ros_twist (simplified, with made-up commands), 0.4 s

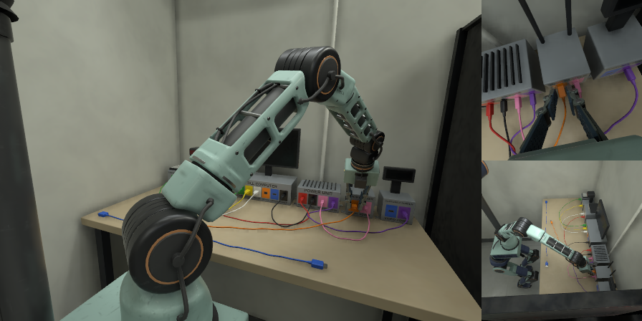R 679 -292 59, 50 0 -87, -1 -100 0, 24. Base. Camera -218 -215 363, 91 37 -19, 38 -92 2

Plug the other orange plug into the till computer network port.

twist: {linear: {x: -0.010, y: 0.003, z: 0.025}, angular: {x: 0.00, y: 0.00, z: 0.00}}
gripper: {position: 0.023}
cmd_vel: {linear: {x: 0.000, y: 0.000}, angular: {z: 0.000}}
